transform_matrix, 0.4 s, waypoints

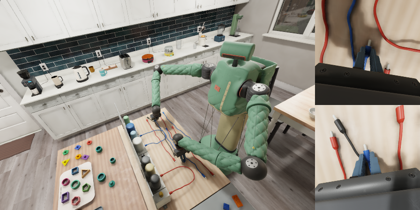R 656 -371 19, 1 -34 -94, -100 1 -1, 13. L 669 173 16, 0 35 -94, 100 1 0, 13. Base. Camera 1054 684 1120, -31 -72 -62, -88 47 -10
right matrix: -0.015 -1.000 0.007 0.656 -0.939 0.012 -0.344 -0.371 0.344 -0.012 -0.939 0.019; gripper: 0.013
left matrix: -0.006 1.000 -0.002 0.669 0.936 0.007 0.351 0.173 0.351 0.000 -0.936 0.016; gripper: 0.013
base: 0.000 0.000 0.000

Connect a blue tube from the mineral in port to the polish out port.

right matrix: 0.242 -0.968 0.064 0.678 -0.934 -0.251 -0.254 -0.377 0.262 0.002 -0.965 0.072; gripper: 0.000
left matrix: 0.247 0.967 0.063 0.697 0.934 -0.255 0.252 0.156 0.259 -0.003 -0.966 0.075; gripper: 0.000
